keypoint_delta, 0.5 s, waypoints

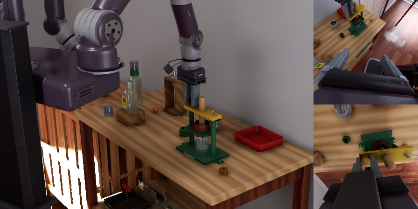R 100 636 1687, 0 100 3, 60 2 -80, 27. L -205 527 1673, 64 73 -23, -40 7 -91, 94. Base. Camera 813, -1 36 93, 100 3 0

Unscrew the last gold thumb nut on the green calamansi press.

R499500500512502458495500541 L500500500500500500500500500 B500500500
